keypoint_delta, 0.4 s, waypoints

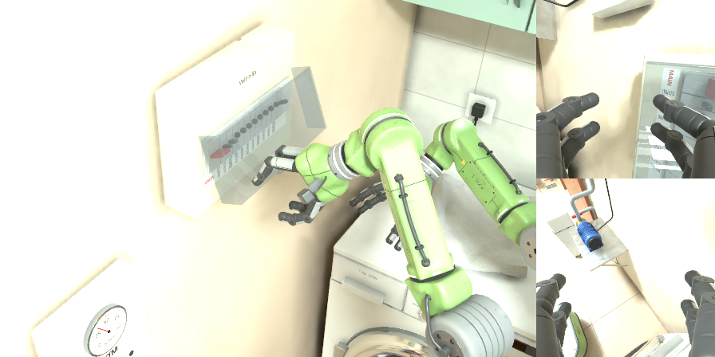R 261 997 1153, -66 66 -36, -43 7 90, 126, tips 18 -74 147, 18 74 147, -18 74 147, -18 -74 147. L 32 734 924, -63 69 36, -59 -73 34, 59, tips 18 38 147, 18 -37 146, -18 -38 147, -18 38 147. Camera 2103, 1 61 80, 100 -2 0

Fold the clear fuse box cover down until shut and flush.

R501499499499501501500501501 L472526518503503499497497502t500500500i500500500m500501500r500500500
